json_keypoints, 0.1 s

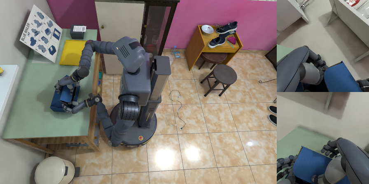R 510 40 170, 23 33 -91, 97 -2 24, 65, tips 15 5 124, 21 84 125, 4 84 125, -13 84 121, -27 83 111. L 509 113 130, 96 -26 5, -26 -97 -1, 0, tips 15 -40 124, 21 -52 125, 4 -53 125, -12 -53 121, -27 -51 109. Base. Camera 88 562 1184, -8 -47 -88, -100 1 8
{"right": {"points": [481.4, -0.1, 279.2, 468.5, 40.8, 159.5, 550.5, 38.8, 179.7], "thumb": [15.4, 4.6, 124.4], "index": [21.3, 84.1, 125.4], "middle": [3.9, 84.2, 125.3], "ring": [-12.9, 84.2, 121.5], "little": [-26.8, 82.9, 110.9]}, "left": {"points": [393.3, 144.2, 124.0, 506.4, 103.3, 129.7, 511.6, 122.6, 130.0], "thumb": [15.3, -40.1, 123.6], "index": [20.9, -52.3, 124.8], "middle": [4.4, -53.1, 125.4], "ring": [-11.9, -52.5, 121.2], "little": [-26.8, -50.6, 108.8]}, "base": [0.0, 0.0, 0.000]}

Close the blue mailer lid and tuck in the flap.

{"right": {"points": [481.8, -0.5, 278.4, 471.0, 40.3, 159.0, 549.5, 38.3, 178.7], "thumb": [14.4, 8.2, 124.4], "index": [21.5, 84.7, 125.5], "middle": [3.9, 83.6, 125.3], "ring": [-12.9, 84.4, 121.5], "little": [-27.8, 87.1, 108.8]}, "left": {"points": [393.0, 143.8, 123.2, 506.0, 102.6, 129.4, 511.2, 121.9, 129.6], "thumb": [15.8, -44.6, 121.6], "index": [20.8, -50.8, 123.8], "middle": [4.4, -52.7, 124.9], "ring": [-11.9, -52.6, 120.7], "little": [-27.3, -51.0, 108.8]}}
